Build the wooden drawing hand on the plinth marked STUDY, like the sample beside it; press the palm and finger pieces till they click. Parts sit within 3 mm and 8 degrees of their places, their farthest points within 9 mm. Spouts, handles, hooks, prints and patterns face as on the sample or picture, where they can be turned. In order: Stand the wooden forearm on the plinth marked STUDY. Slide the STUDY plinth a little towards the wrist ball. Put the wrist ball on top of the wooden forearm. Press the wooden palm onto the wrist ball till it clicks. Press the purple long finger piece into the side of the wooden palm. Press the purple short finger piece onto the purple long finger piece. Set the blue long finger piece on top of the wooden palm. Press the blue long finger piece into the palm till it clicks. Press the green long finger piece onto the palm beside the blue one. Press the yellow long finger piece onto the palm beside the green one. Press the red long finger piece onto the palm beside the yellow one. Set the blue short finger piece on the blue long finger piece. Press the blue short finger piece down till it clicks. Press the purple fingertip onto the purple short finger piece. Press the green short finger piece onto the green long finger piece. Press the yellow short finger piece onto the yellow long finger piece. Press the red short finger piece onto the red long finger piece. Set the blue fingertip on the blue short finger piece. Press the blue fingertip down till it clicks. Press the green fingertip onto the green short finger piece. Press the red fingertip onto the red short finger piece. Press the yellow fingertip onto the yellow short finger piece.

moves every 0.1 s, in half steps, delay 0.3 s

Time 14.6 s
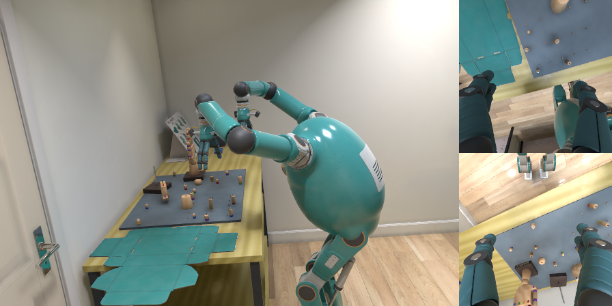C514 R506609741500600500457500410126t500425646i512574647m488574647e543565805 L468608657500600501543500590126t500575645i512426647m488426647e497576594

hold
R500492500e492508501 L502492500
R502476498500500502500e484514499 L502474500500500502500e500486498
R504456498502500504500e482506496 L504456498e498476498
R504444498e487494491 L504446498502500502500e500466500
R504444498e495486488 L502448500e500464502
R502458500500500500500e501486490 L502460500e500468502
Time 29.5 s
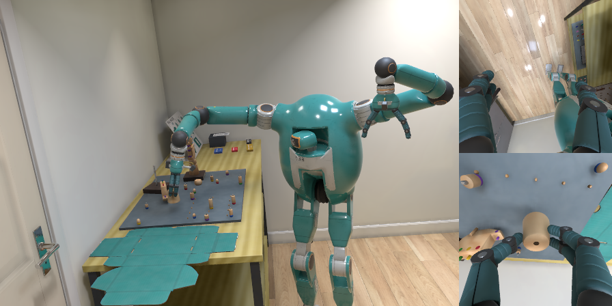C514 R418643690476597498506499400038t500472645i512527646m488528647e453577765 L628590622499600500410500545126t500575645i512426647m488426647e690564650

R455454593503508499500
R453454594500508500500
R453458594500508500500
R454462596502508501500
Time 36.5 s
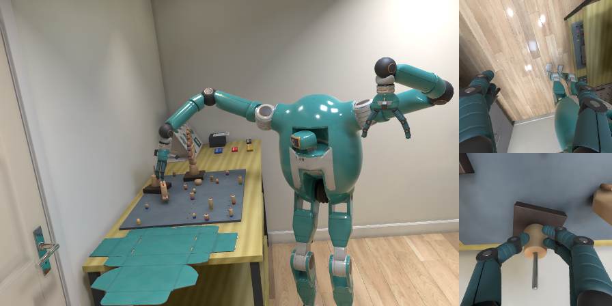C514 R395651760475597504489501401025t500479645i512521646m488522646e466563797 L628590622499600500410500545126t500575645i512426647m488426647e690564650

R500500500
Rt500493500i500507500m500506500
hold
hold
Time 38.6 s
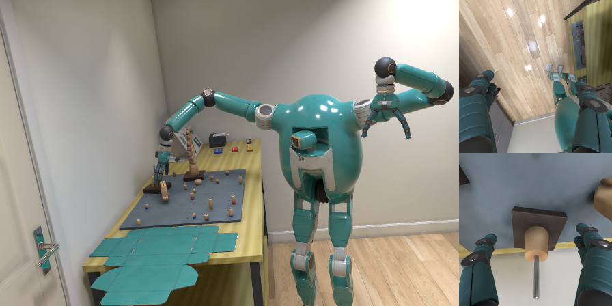C514 R395654759476597506478501402126t500427645i512572646m488573647e464565796 L628590622499600500410500545126t500575645i512426647m488426647e690564650

R498504499500508500500
R498504499500506500500
R499504497500506500500
R498504499500506500500
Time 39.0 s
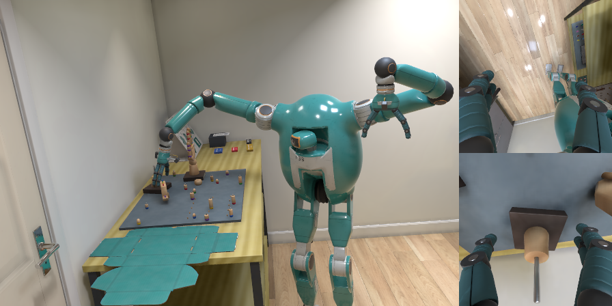C514 R395654759476597508473501404126t500427645i512572646m488573647e464565795 L628590622499600500410500545126t500575645i512426647m488426647e690564650

R498504499500506500500
R498504499500506500500
R498504499
R498504499499504502500
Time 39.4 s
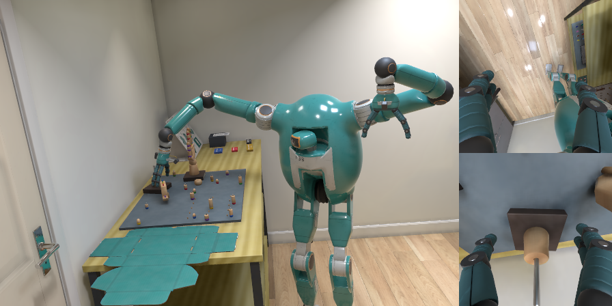C514 R394655758476597508469500405126t500427645i512572646m488573647e463566794 L628590622499600500410500545126t500575645i512426647m488426647e690564650

R500504500499504502500
R500502500500504500500
R498502499500504500500
hold
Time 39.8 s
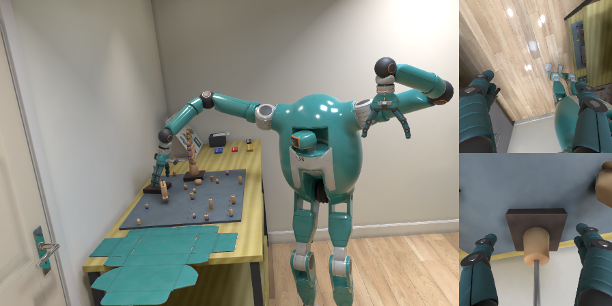C514 R394656758475597509465500406126t500427645i512572646m488573647e463566793 L628590622499600500410500545126t500575645i512426647m488426647e690564650

R500502500500502500500
hold
hold
hold
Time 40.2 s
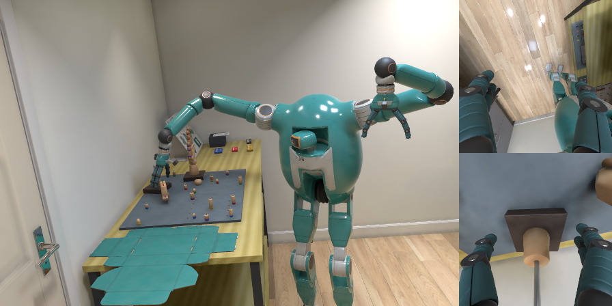C514 R394656758476597510463500407126t500427645i512572646m488573647e462567793 L628590622499600500410500545126t500575645i512426647m488426647e690564650

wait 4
R499514502
R499524502
R500528500
R500526500
R500522500
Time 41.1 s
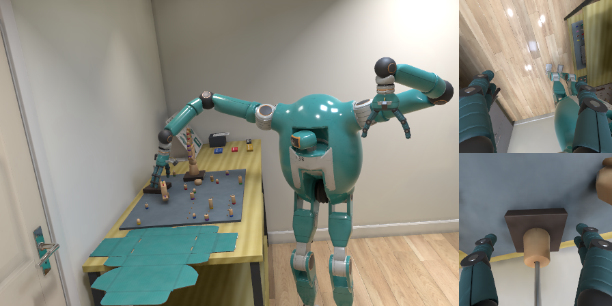C514 R394659759476597510463500407126t500427645i512572646m488573647e462568792 L628590622499600500410500545126t500575645i512426647m488426647e690564650

R500516500
hold
R500502500
R500500500t500505500i500495500m500496500
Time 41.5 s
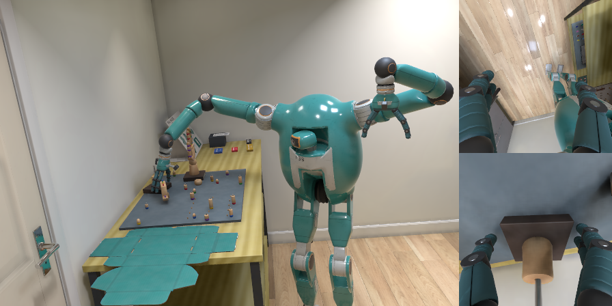C514 R394664758476597510463500407126t500427645i512572646m488573647e461569791 L628590622499600500410500545126t500575645i512426647m488426647e690564650

Rt500513500i500487500m500488500
Ri500488500
Rt500510500i500489500m500489500
Rt500502500i500499500m500501500
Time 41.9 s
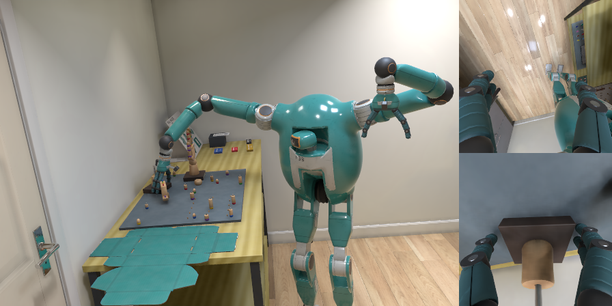C514 R394664759476597510463500407118t500432646i512567647m488568647e461569791 L628590622499600500410500545126t500575645i512426647m488426647e690564650

Rt500502502i500494501m500496501
Rt500515504i500485503m500486503
Rt500527502i500475502m500476502
hold
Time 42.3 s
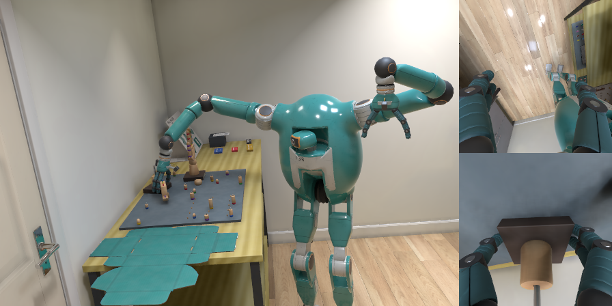C514 R394664758476597510463500407106t500439646i512562646m488562647e461569791 L628590622500600500410500545126t500575645i512426647m488426647e690564650

Rt500529499i500474500m500475500
hold
Ri500474500
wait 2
R504500501
R508500501
R513500500
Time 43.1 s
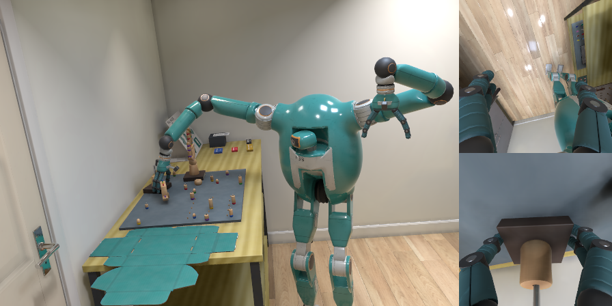C514 R394664758476597510463500407102t500440647i512559647m488559647e461569791 L628590622500600500410500545126t500575645i512426647m488426647e690564650

R515500499
R517500499
R520500498499502497500
R521500499
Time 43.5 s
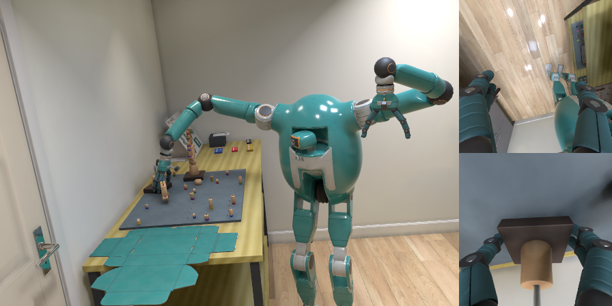C514 R395664759475596510463500407102t500441647i512559647m488560647e461569792 L627590622500600500410500545126t500575645i512426647m488426647e690564650

R524500497
R524500497
R524500497
R524500497
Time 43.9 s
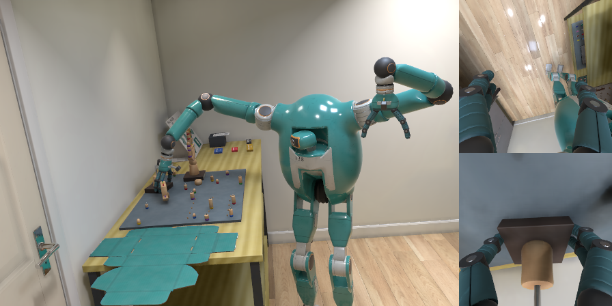C514 R396664759476596510463500407102t500441647i512560647m488560647e462568792 L627590622500600500410500545126t500575645i512426647m488426647e690564650

R524500497
R524500497
R525500495
R525500495
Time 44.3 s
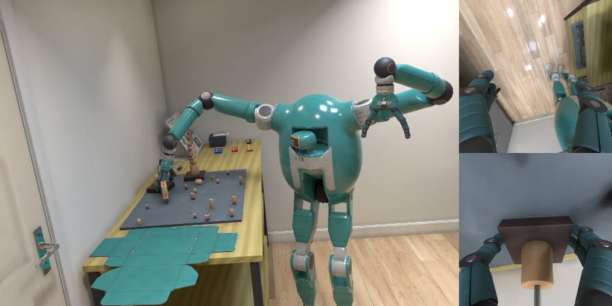C514 R399664759476596510463500407102t500441647i512560647m488560647e462567793 L627590622500600500410500545126t500575645i512426647m488426647e690564650

R525500495
R526500498
R524500497
hold
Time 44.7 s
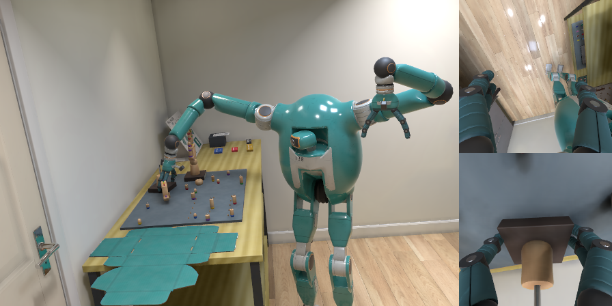C514 R401664759476596510463500407102t500441647i512560647m488560647e463566794 L627590623500600500410500545126t500575645i512426647m488426647e690564650

R516500497
hold
hold
R504500499t500521500i500480501m500481501
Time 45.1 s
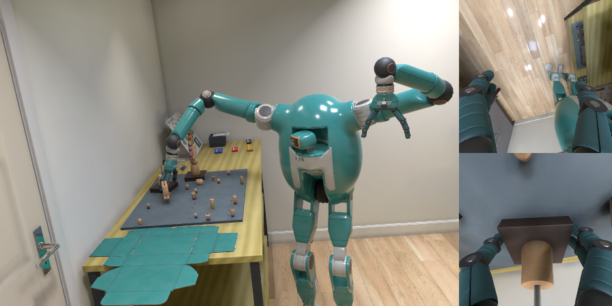C514 R403664758476597510463500407102t500441647i512560647m488560647e464565795 L627590622500600500410500545126t500575645i512426647m488426647e690564650

R500500500t500507501i500493501m500494501
R498500499t500499500i500501500m500501500
Rt500498500i500503500m500503500
Rt500498500i500504500m500504500
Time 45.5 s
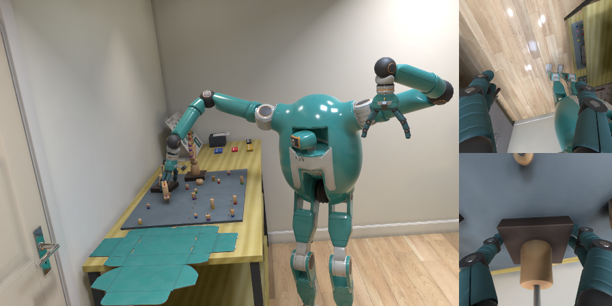C514 R403664758476597510463500407103t500440646i512560647m488560647e464566795 L628590622500600500410500545126t500575645i512426647m488426647e690564650

Rt500497500i500504500m500504500
Rt500494500i500504500m500504500
Ri500503500
hold
R500486500i500501500m500501500
R500460500t500500499
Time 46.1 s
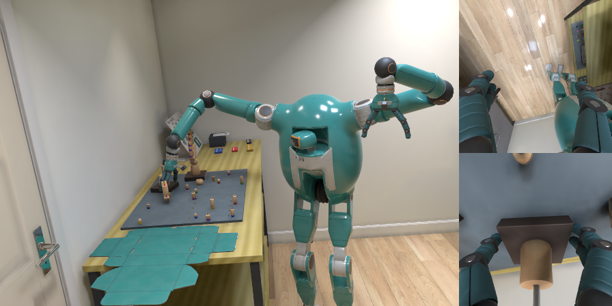C514 R403664758476597510462500407115t500433646i512566646m488566647e463566795 L628590622499600500410500545126t500575645i512426647m488426647e690564650

R504430495
R512408489499500497500
R529406476497502495500t500508500i500491500m500492500
R552420462497504495500t500512500i500488500m500488500
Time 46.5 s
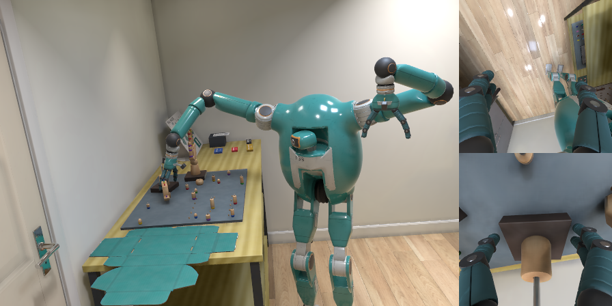C514 R403659758476597510462500407118t500432646i512567646m488567647e466563797 L628590622500600500410500545126t500575645i512426647m488426647e690564650

R576454460498504493500t500511500i500488500m500489500e518490521
R594490470496504492500t500507500i500488500m500489500
R599524494496504492500t500505500i500488500m500488500
R594544522497504491500t500505500i500488500m500489500
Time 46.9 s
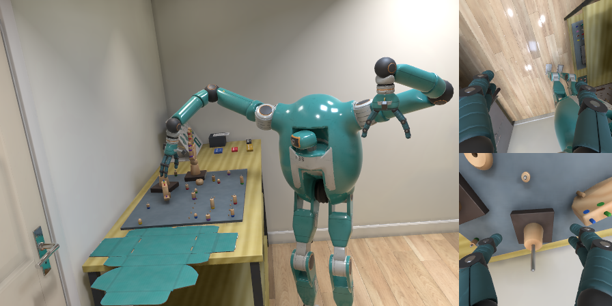C514 R412640752479597508461499408101t500440645i512558646m488559647e471558802 L628590622500600500410500545126t500575645i512426647m488426647e690564650

R583556544497502491500t500506500i500488500m500489500
R567556558496502492500t500508500i500489500m500488500
R550548558497502495500t500509500i500495500m500495500
R534534549499502496500t500509500i500495500m500495500
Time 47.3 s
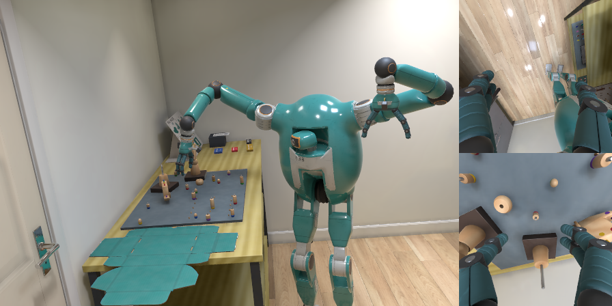C514 R432646753485599507459500409081t500447645i512545646m488546647e477554807 L628590622499600500410500545126t500575645i512426647m488426647e690564650

R519520531t500509500m500497500
R506508515t500499500i500499500m500499500
Rt500507499i500493499m500493499
Rt500503500i500499500m500498500
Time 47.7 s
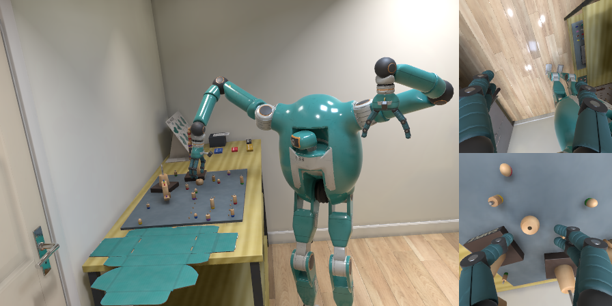C514 R442655765488599506457500410063t500457646i512537647m488538647e482551811 L628590623499600500410500545126t500575645i512426647m488426647e690564650

Rt500508499i500495499m500494499
R498508499t500502500i500502500m500501500
R497522501m500502500
R497532503i500503501e485514495
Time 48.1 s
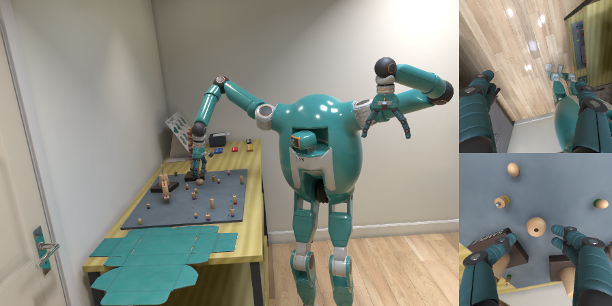C514 R442656765489599506457500410053t500463645i512533646m488534646e483551811 L628590622500600500410500545126t500575645i512426647m488426647e690564650

R497534501498500499500
R497530501
R500522500
R500514500
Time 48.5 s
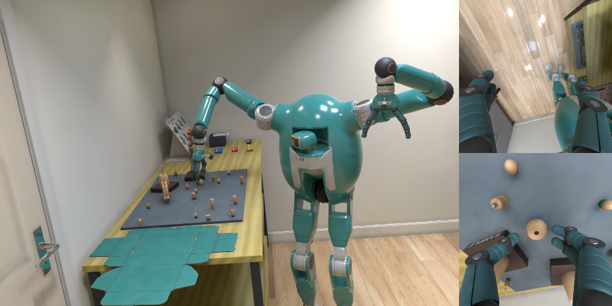C514 R442661766489599506457500410053t500464645i512534646m488535646e480553809 L628590622500600500410500545126t500575645i512426647m488426647e690564650

hold
hold
Rt500504500i500496500m500496500
Rt500512500i500488500m500488500
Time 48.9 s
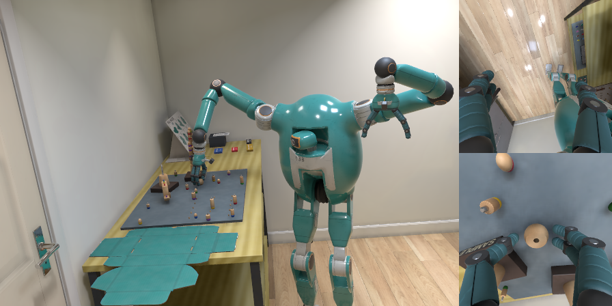C514 R441665766489599505457500410053t500464645i512535647m488535646e478554808 L628590622499600500410500545126t500575645i512426647m488426647e690564650

Rt500503500i500497500m500498500
Rt500501500i500498500m500498500
Rt500504500i500495500m500495500
Rt500505499i500496499m500496499
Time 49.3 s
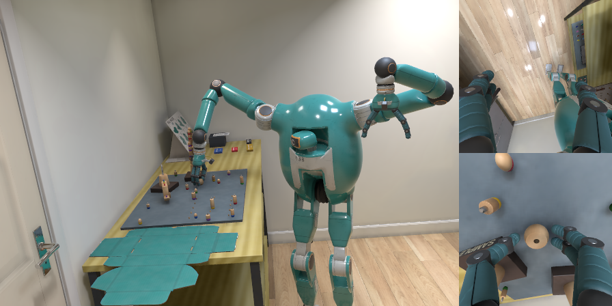C514 R441665766489599505457500410041t500471645i512529647m488529647e478554808 L628590622499600500410500545126t500575645i512426647m488426647e690564650

Rt500502500i500497500m500498500
Rt500501500i500498500m500499500
Rt500504499i500496499m500497499
Rt500508498i500494498m500494499
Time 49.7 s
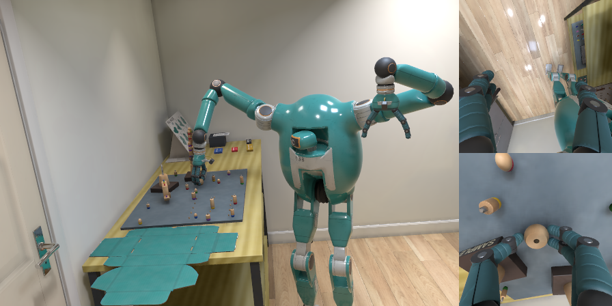C514 R441665766489599505457500410035t500474645i512525647m488526646e478554808 L628590622499600500410500545126t500575645i512426647m488426647e690564650

Rt500508498i500493498m500494499
Rm500494499
hold
Rt500507498m500494499
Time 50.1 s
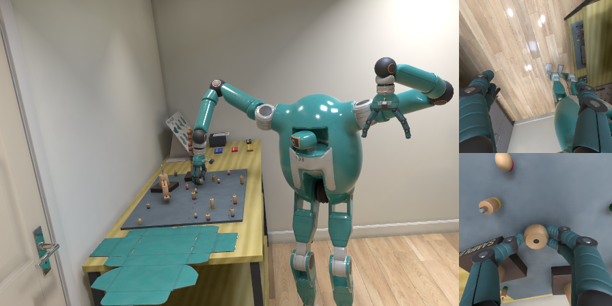C514 R441665766489599505457500410032t500475645i512524646m488524646e478554808 L628590622499600500410500545126t500575645i512426647m488426647e690564650

hold
R500496500
R496478492
R487456483500498500500
R467442466
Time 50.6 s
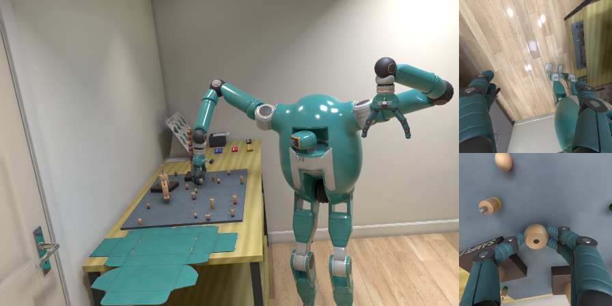C514 R441665766489599505457500410031t500475645i512523646m488524646e478554808 L628590622499600500410500545126t500575645i512426647m488426647e690564650

R448436452502498501500
R433434447502496501500
R423436454500496500500
R416436468500496500500
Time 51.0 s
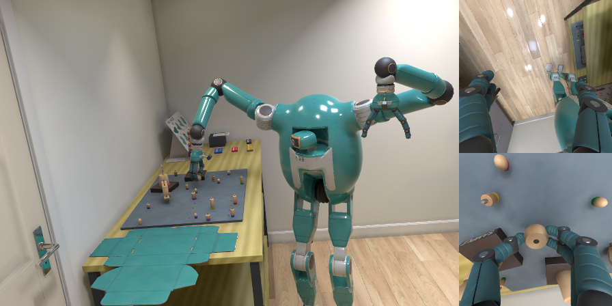C514 R437655761489599505458500409031t500475645i512523646m488524646e478554808 L628590623499600500410500545126t500575645i512426647m488426647e690564650

R413436484500494500500
R411440502500494500500
R410442517500496500500
R416448532502496501500
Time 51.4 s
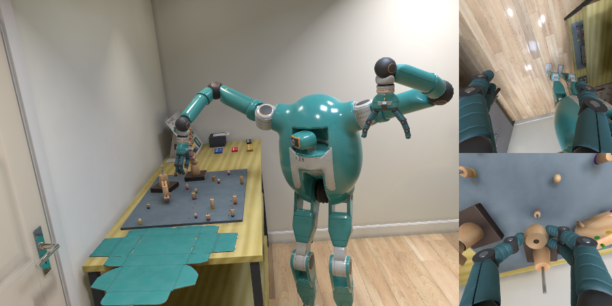C514 R420641752489599505461500408031t500475645i512523646m488524646e472558803 L628590622500600500410500545126t500575645i512426647m488426647e690564650

R425454543
R442466542
R462478532499498502500
R482490517
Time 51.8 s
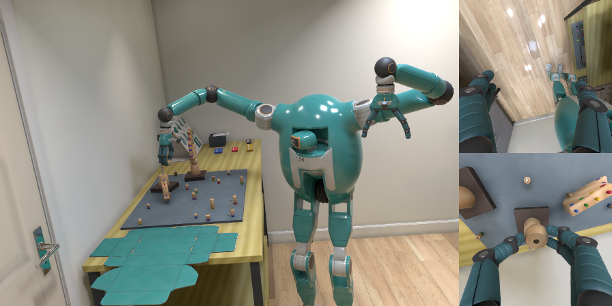C514 R402629756489599504465500406031t500475645i512523646m488524646e467561798 L628590622499600500410500545126t500575645i512426647m488426647e690564650

hold
hold
hold
R507510498501500503500
